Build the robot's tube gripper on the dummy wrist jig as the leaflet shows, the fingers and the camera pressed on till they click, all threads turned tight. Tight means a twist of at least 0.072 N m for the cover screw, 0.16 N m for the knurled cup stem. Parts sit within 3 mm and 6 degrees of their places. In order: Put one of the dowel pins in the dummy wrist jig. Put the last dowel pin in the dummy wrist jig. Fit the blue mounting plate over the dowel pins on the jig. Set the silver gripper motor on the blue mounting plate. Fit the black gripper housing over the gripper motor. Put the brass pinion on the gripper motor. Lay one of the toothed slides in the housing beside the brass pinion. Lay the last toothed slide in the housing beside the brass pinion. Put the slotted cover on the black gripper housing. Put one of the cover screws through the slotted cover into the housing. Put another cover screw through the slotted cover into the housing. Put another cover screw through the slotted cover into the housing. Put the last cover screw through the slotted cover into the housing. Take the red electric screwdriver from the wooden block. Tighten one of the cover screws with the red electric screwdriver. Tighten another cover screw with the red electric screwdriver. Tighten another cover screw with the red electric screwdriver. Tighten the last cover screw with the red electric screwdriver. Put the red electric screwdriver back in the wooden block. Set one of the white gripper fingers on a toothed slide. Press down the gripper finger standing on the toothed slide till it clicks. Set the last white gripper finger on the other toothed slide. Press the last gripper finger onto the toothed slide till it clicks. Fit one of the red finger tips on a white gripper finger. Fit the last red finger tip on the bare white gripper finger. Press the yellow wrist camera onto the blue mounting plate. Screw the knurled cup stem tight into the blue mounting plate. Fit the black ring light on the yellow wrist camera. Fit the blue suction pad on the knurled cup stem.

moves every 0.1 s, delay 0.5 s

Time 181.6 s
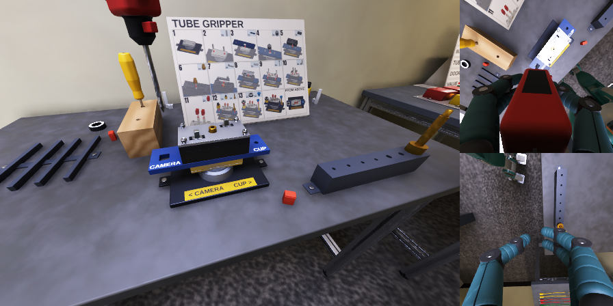C537 R582490285501600500477501597017t500482646i512516646m488516646e633446232 L476490307500600501570501429036t500526645i512474646m488474646e410420271 E500538

hold
hold
L500501501500500499500
L500504501
L500504500
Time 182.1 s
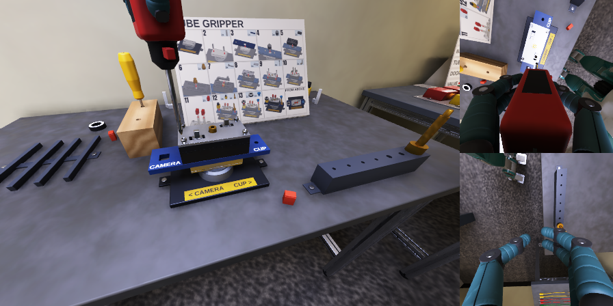C537 R582490285501600500477501597017t500482646i512516646m488516646e633446232 L482495300499600501549501413036t500526645i512474646m488474646e414422274 E500538

L500502499
L500502499
L500504500
L500505500
L500506500
L500507500
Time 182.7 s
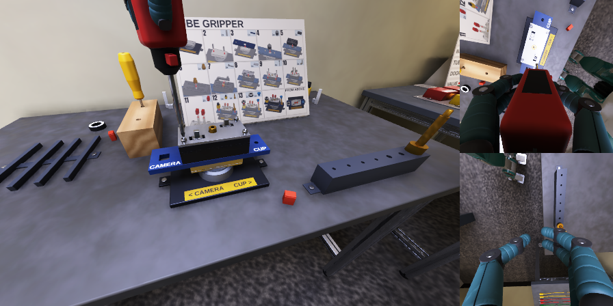C537 R582490285501600500477501597017t500482646i512516646m488516646e633446232 L483497301500600501550501413036t500526645i512474646m488474646e414423274 E500538

L500508500
hold
hold
hold
hold
